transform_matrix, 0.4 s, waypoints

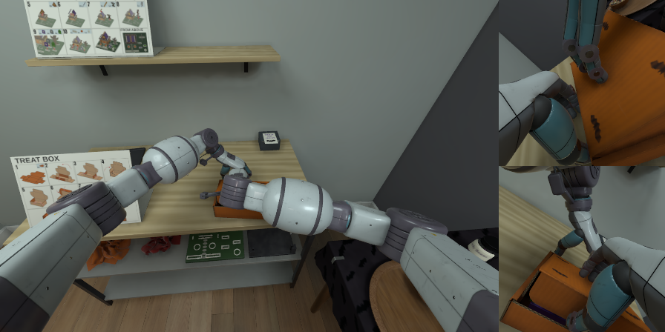R 664 38 111, 23 -3 -97, 97 -8 24, 71, tips 21 13 153, 30 103 155, 6 105 155. L 789 56 48, 0 1 -100, -2 100 1, 61, tips 22 -17 153, 30 -98 154, 6 -98 154. Base. Camera 129 -1 706, 76 -1 -65, -1 -100 0
right matrix: 0.084 0.969 0.234 0.664 0.996 -0.081 -0.026 0.038 -0.006 0.235 -0.972 0.111; gripper: 0.071; thumb: 0.021 0.013 0.153; index: 0.030 0.103 0.155; middle: 0.006 0.105 0.155
left matrix: -1.000 -0.021 0.002 0.789 -0.021 1.000 0.007 0.056 -0.002 0.007 -1.000 0.048; gripper: 0.061; thumb: 0.022 -0.017 0.153; index: 0.030 -0.098 0.154; middle: 0.006 -0.098 0.154
base: 0.000 0.000 0.000

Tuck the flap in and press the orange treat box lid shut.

right matrix: 0.084 0.979 0.183 0.661 0.996 -0.083 -0.016 0.038 -0.001 0.184 -0.983 0.105; gripper: 0.056; thumb: 0.022 0.018 0.153; index: 0.030 0.099 0.155; middle: 0.006 0.102 0.155
left matrix: -1.000 -0.023 0.003 0.789 -0.023 1.000 0.008 0.056 -0.003 0.008 -1.000 0.048; gripper: 0.060; thumb: 0.023 -0.017 0.154; index: 0.030 -0.099 0.154; middle: 0.006 -0.097 0.154
